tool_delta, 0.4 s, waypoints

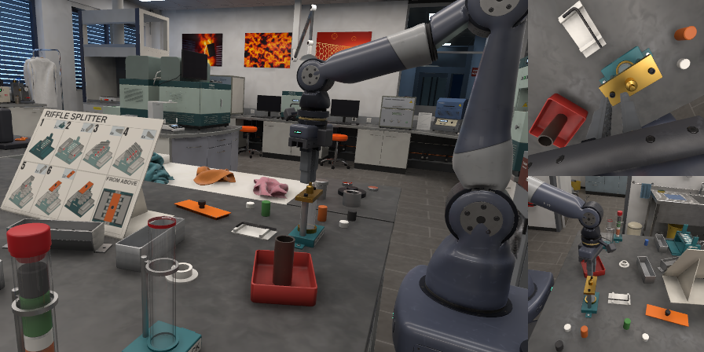R 111 182 820, 0 100 1, 63 -1 78, 16. Base. Camera 341, 1 22 98, 100 -5 0

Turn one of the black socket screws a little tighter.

R498494518500500395500 B500500500
